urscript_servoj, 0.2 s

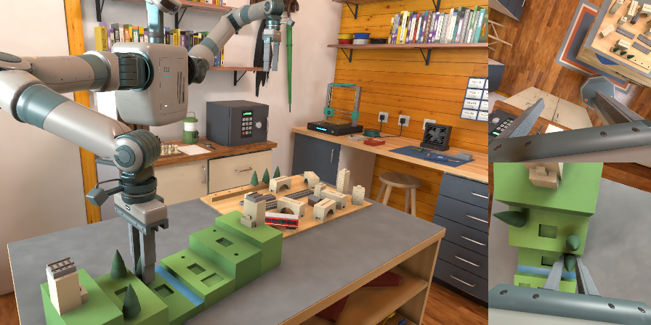R joints 89 86 -108 92 -90 71 -58, 446 -654 43, 1 0 -100, -90 43 0, 28. L joints -5 124 30 119 -50 92 -140, 388 400 435, 0 0 -100, 0 -100 0, 128. Torso joints 781. Base. Camera 835 -1153 470, -32 90 -29, 94 35 4
servoj([1.5558, 1.5034, -1.8884, 1.6124, -1.5767, 1.2349, -1.0203]) # right
rq_move(199) # right
servoj([-0.0882, 2.1555, 0.5157, 2.0728, -0.8734, 1.6038, -2.4473]) # left
rq_move(0) # left
set_torso([0.781])
set_base([0.000, 0.000, 0.0000])

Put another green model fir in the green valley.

servoj([1.5448, 1.4975, -1.8939, 1.6055, -1.5760, 1.2176, -1.0213]) # right
rq_move(253) # right
set_base([0.000, 0.000, 0.0004])
